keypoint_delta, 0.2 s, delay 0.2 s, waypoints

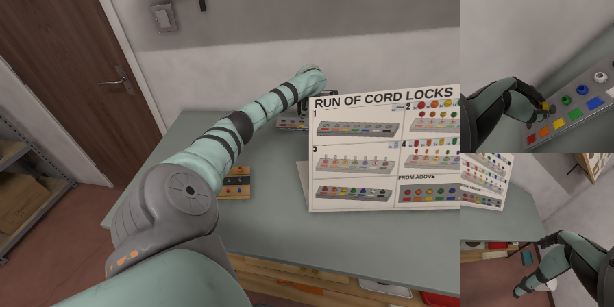R 405 237 -83, 0 100 0, 88 0 47, 81, tips 13 -10 103, 18 89 104, 3 90 105. L 222 455 672, 0 100 -1, -7 -1 -100, 11, tips 13 -26 105, 20 -49 106, 6 -49 105. Base. Head 62 39. Camera 515, -9 68 73, 99 13 0

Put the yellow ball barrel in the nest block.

R499500500500500501500500501t500500500i500500500 L506508499500500514495499493t501497499i500503500 B500500500 E500500
